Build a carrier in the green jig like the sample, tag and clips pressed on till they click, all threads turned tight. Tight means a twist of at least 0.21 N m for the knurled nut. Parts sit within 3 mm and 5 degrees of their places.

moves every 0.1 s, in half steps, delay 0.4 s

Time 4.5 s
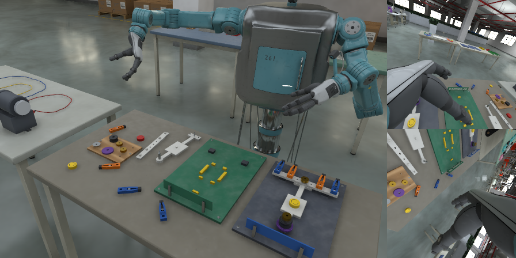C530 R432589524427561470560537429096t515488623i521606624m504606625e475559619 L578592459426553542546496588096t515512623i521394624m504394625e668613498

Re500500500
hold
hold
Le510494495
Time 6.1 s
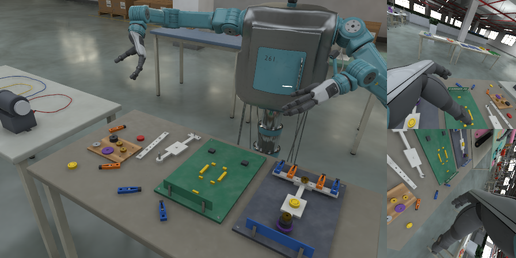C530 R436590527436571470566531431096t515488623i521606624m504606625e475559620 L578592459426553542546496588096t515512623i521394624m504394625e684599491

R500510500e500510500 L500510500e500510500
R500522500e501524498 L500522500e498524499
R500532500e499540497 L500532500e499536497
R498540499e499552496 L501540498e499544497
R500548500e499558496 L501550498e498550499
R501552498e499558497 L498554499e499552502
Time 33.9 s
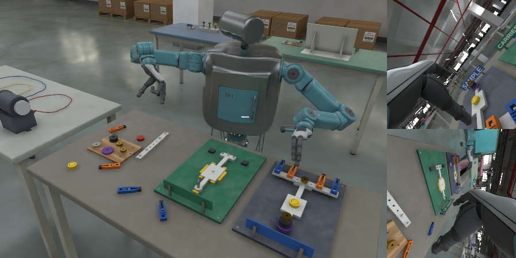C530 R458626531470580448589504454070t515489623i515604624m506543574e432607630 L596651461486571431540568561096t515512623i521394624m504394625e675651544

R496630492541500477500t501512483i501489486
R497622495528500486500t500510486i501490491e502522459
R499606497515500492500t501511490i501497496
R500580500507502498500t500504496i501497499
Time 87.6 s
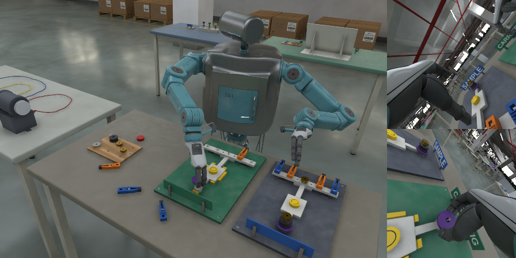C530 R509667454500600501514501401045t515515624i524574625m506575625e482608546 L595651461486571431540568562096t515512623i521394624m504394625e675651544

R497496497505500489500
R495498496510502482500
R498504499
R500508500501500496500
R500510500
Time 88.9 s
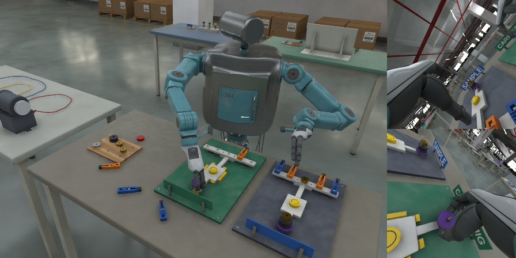C530 R508671454508600505513504401044t515515624i524574625m506575625e484613545 L595651461486571431540568562096t515512623i521394624m504394625e675651544

R500510500
R500508500
hold
hold
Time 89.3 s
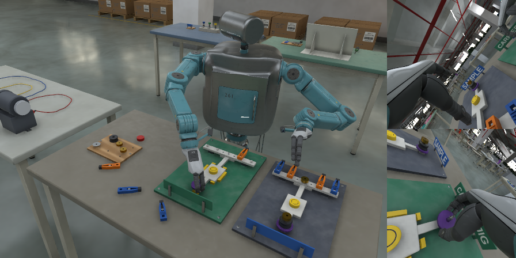C530 R508673454508600505513504401044t515515624i524574625m506575625e484614545 L595651461486571431540568562096t515512623i521394624m504394625e675651544

hold
hold
R500502500
hold
R501502503
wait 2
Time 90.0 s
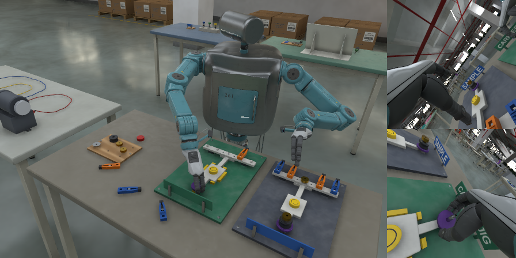C530 R508674454508600505513504401044t515515624i524574625m506575625e484615545 L595651461486571431540568562096t515512623i521394624m504394625e675651544

Rt501506500i500497500m500497500
R500502500t500502500i500499500m500499500
Rt500499500i500501500m500501500
Rt500499500i500501500m500502500
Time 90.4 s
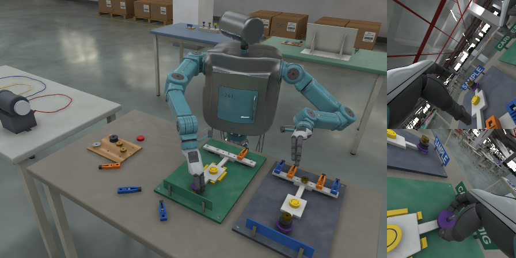C530 R508674454508600505513504401044t515515624i524574625m506575625e484615545 L595651461486571431540568562096t515512623i521394624m504394625e675651544

R502494501t500498500i500502500m500503500
R502484501t500497500i500503500m500503500
R500470500t500494500i500508500m500507500
R495460503501502498500t500497500i499507500
R481446515501510496500
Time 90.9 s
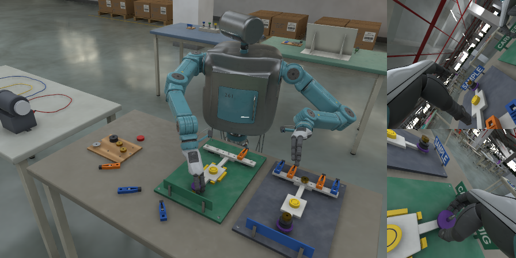C530 R508674454508600505513504401047t515514624i525576625m506576625e484614545 L595651461486571431540568562096t515512623i521394624m504394625e675651544

R461436532500520494500e432440531
R433440555499534489500e404430554
R414452576498546485500e391434575
R404464585497552482500e395444589
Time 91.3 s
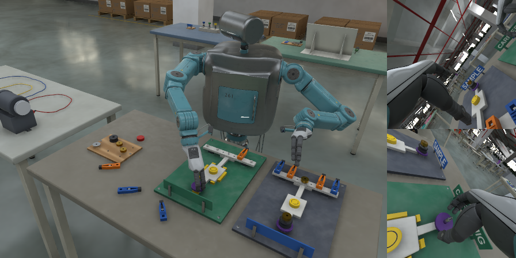C530 R508667455509599505512504401058t515509624i524583625m506583625e480609547 L596651461486571431540568562096t515512623i521394624m504394625e675651544

R401474589498554480500
R401482591495554482500
R401488591493556483500
R401492591492556485500e436498606
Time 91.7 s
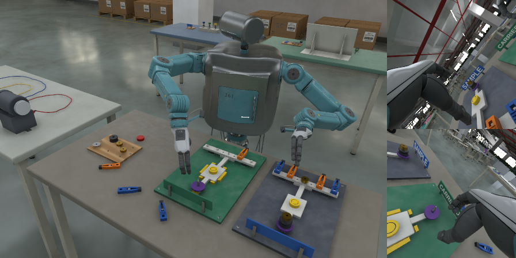C530 R493655467518598500485503401059t515509624i524584625m506584625e458595562 L595651461486571431540568561096t515512623i521394624m504394625e675651544

R401494591490554486500e446506607
R401498591489554488500e454516607
R401504591489556488500
R401506591486556490500
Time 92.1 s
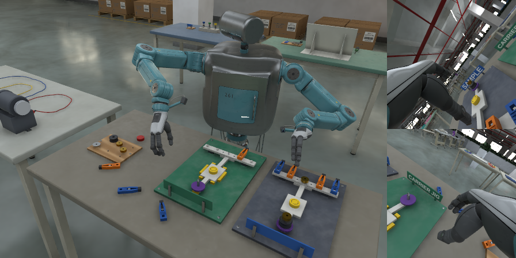C530 R472652486528595485447502415059t515509624i524584625m506584625e442593584 L595651461486571431540568561096t515512623i521394624m504394625e675651544

R403508591486556491500
R403514589485556493500
R406518588485554495500
R406524588484554499500
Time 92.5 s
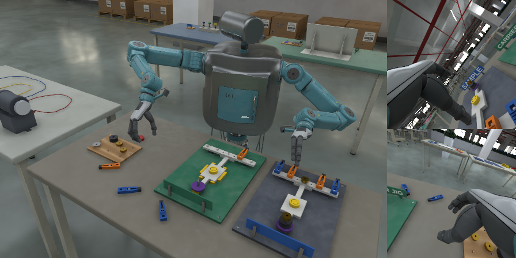C530 R450651505526590465418502443059t515509624i524584625m506584625e433599608 L595651461486571431540568562096t515512623i521394624m504394625e675651544

R409530585484552499500
R422542574485546502500
R438550558489536503500
R464552535493522502500
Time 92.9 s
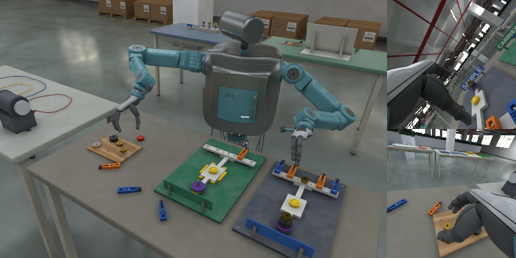C530 R429654523512583446402501480059t515509624i524584625m506584625e432609628 L595651461486571431540568562096t515512623i521394624m504394625e675651544

R485548514
R497530501500502500500
hold
hold
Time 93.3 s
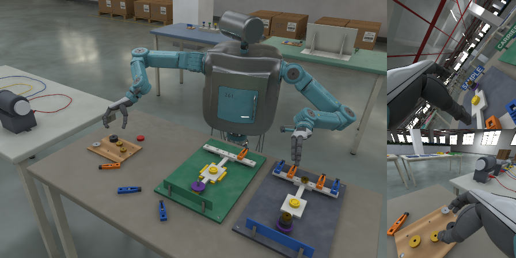C530 R413663537493577437401500511059t515509624i524584625m506584625e434614637 L595651461486571431540568562096t515512623i521394624m504394625e675651544

hold
hold
hold
hold
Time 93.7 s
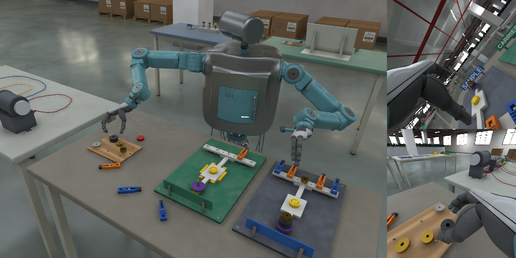C530 R412668538492577437401500513059t515509624i524584625m506584625e434614636 L595651461486571431540568562096t515512623i521394624m504394625e675651544

hold
R499512497t500505500i500496500m500496500
R497524497t501506500i500498500m500499500
R497532497t500503500m500499500
R498532499t500501500i500499500m500500501
R500526500t500505500i500497500m500497500
R500518500t500501500i500499500m501500500
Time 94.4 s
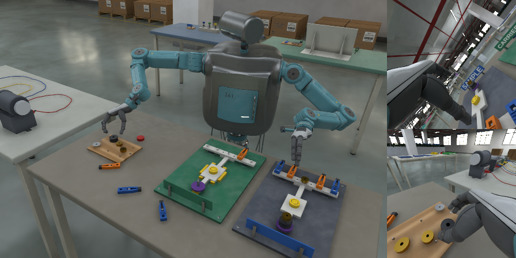C530 R412670538492577437401500513054t515513624i524581625m506582625e433614634 L595651461486571431540568562096t515512623i521394624m504394625e675651544

R500510500t500504500i500498500m500498500
Rt500498500
hold
hold
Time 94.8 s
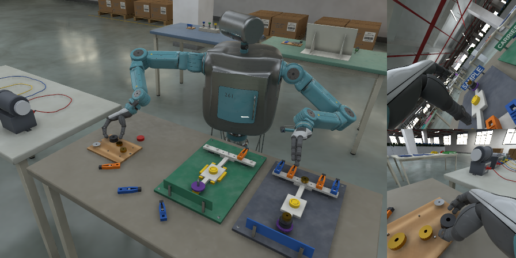C530 R412676537492577436401500512049t515516624i524580625m506580625e433614632 L595651461486571431540568562096t515512623i521394624m504394625e675651544

Rt500502500i500497500m500497500
R499500502t500505500i500495500m500495500
Ri500495500m500495500
Rt500504500i500495500m500495500
Rt500504500i500495500m500495500
Ri500495500m500495500
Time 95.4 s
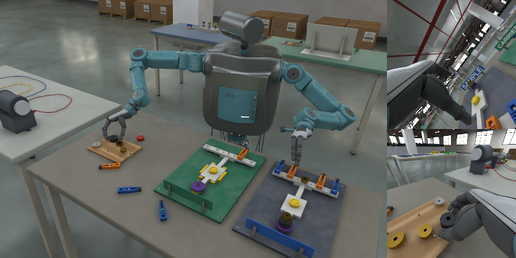C530 R412676538492577437401500513047t515516624i524577625m506579625e433614632 L595651461486571431540568562096t515512623i521394624m504394625e675651544

Rt500504500i500495500m500495500
Rt500499500i500499500m500495500
Rm500498500
Rt500505499i500497499m500499499
